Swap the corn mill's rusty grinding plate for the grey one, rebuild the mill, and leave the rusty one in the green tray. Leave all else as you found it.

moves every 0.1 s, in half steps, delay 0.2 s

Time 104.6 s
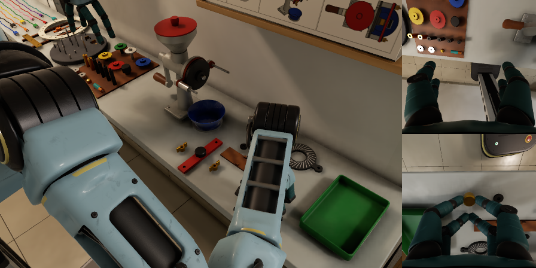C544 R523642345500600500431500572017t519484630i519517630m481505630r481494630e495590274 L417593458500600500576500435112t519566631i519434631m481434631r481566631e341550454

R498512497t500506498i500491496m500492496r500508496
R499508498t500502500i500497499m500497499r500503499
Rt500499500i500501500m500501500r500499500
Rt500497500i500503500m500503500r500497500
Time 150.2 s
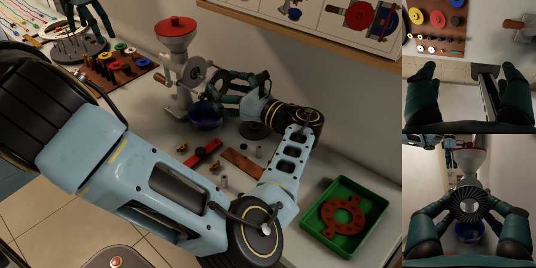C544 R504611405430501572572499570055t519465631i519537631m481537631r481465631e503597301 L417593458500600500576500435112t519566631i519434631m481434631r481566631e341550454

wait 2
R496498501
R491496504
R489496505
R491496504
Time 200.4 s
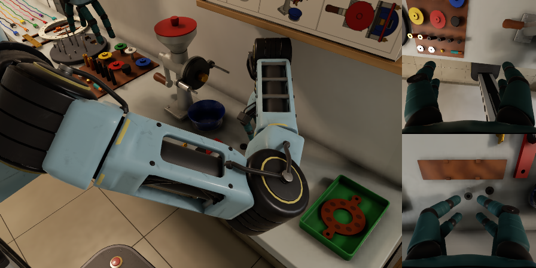C544 R527636386500600500431500572027t519478631i519522631m481521631r481478631e512587311 L417593458500600500576500435112t519566631i519434631m481434631r481566631e341550454

hold
hold
hold
hold
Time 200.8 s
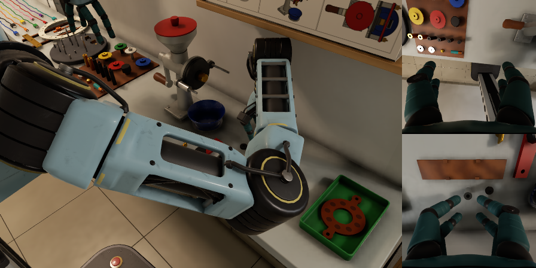C544 R527636387500600500431500572027t519478631i519522631m481521631r481478631e512587311 L417593458500600500576500435112t519566631i519434631m481434631r481566631e341550454

R499508498
R498516497
R499522496
R499524496499502498500
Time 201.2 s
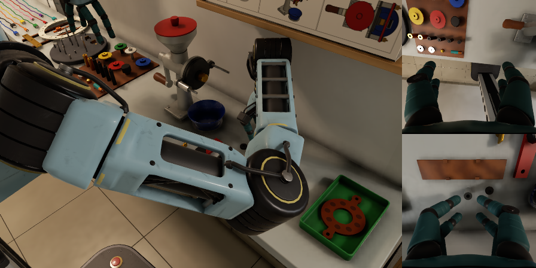C544 R527636387500600500431499572027t519478631i519522631m481521631r481478631e512587311 L417593458500600500576500435112t519566631i519434631m481434631r481566631e341550454

R499522496
R499520498
R499512498
R499506498
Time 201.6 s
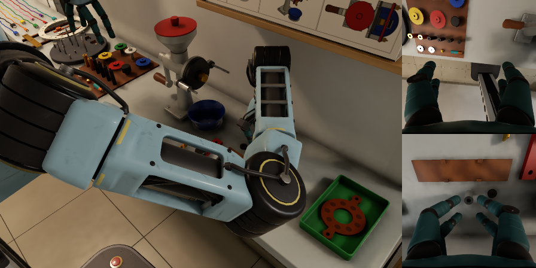C544 R527640386500600500431500573027t519478631i519522631m481521631r481478631e511588311 L417593458500600500576500435112t519566631i519434631m481434631r481566631e341550454

hold
Rt500505500i500495500m500495500r500506500
hold
Rt500505500i500495500m500494500
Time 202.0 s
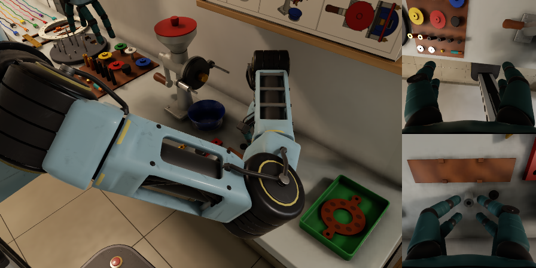C544 R527642386500600500431500573027t519478631i519522631m481521631r481478631e511589311 L417593458500600500576500435112t519566631i519434631m481434631r481566631e341550454

Rt500505500i500495500m500494500r500506500
Rt500505500i500495500m500495500r500506500
Rt500505500i500495500m500494500r500506500
Rt500500499i500499500m500494500r500506500
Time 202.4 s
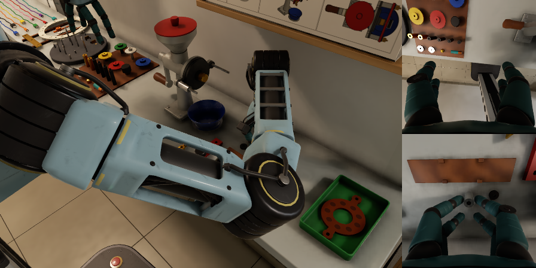C544 R527642386500600500431500573016t519484631i519516631m481515631r481485631e511589311 L417593458500600500576500435112t519566631i519434631m481434631r481566631e341550454

Rm500494500r500506500
Rt500500499i500500499m500494500r500506500
Rt500502500i500496499m500498499r500502499
Rt500506499i500491497m500494497r500505497
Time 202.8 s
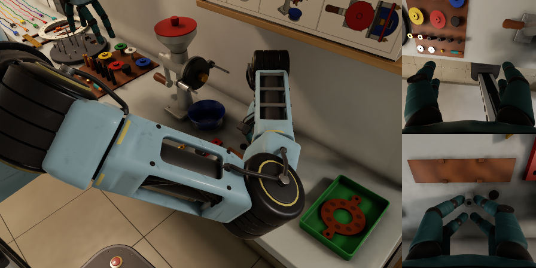C544 R527642386500600500431500573014t519485631i519515632m481509631r481491631e511589311 L417593458500600500576500435112t519566631i519434631m481434631r481566631e341550454

Rt500509497i500486495m500490494r500510494
hold
Rt500508497i500487495m500490495r500510495
hold
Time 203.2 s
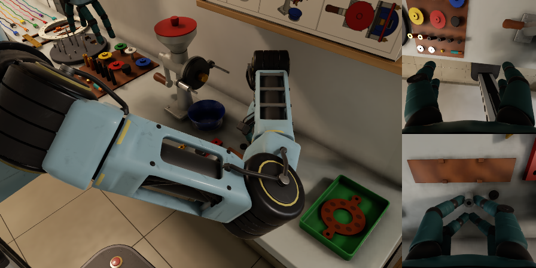C544 R527642386500600500431500573011t519487631i519514631m481506630r481494630e511589311 L417593458500600500576500435112t519566631i519434631m481434631r481566631e341550454

hold
hold
hold
hold
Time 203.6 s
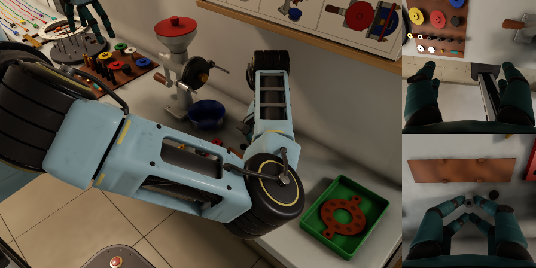C544 R527642386500600500431500573010t519487631i519514631m481506630r481494630e511589311 L417593458500600500576500435112t519566631i519434631m481434631r481566631e341550454

hold
hold
hold
hold
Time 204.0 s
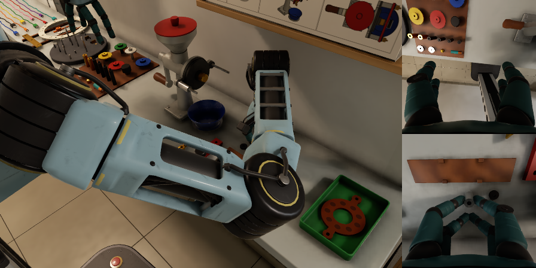C544 R527642386500600500431500573010t519487631i519514631m481506630r481494630e511589311 L417593458500600500576500435112t519566631i519434631m481434631r481566631e341550454

hold
R499498498
R499492498
R499486498501500502500
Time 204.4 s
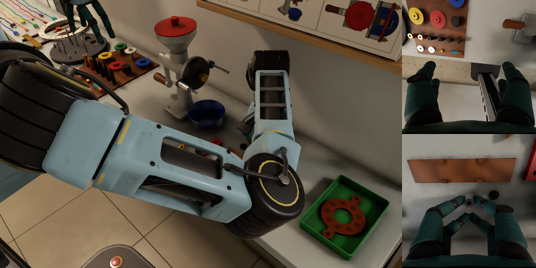C544 R527642386500600500431500573010t519487631i519514631m481506630r481494630e511589311 L417593458500600500576500435112t519566631i519434631m481434631r481566631e341550454

R498484504510500510500
R499486508518500519500
R499490516528500525500
R498490518531500529500
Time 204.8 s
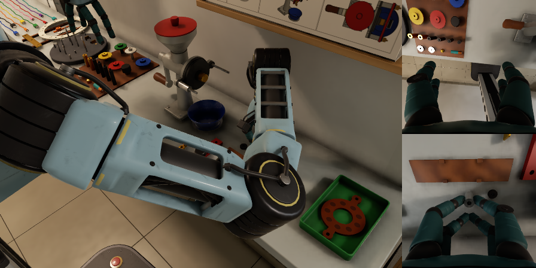C544 R527641386500600500431499573010t519487631i519514631m481506630r481494630e511588311 L417593458500600500576500435112t519566631i519434631m481434631r481566631e341550454

R496488522534500530500
R495486524534500530500
R496482525534500530500
R496478525534500530500
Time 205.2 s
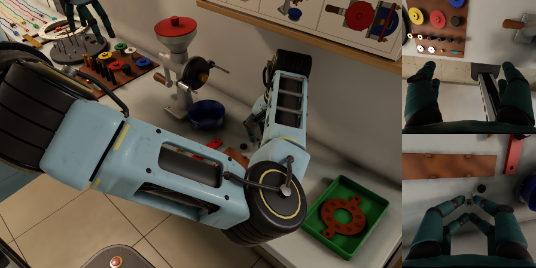C544 R527639390482597518434474570010t519487631i519514631m481506630r481494630e511589308 L417593458500600500576500435112t519566631i519434631m481434631r481566631e341550454

R495474528535500531500
R494470526535500531500
R495466528534500530500
R494462526532500531500
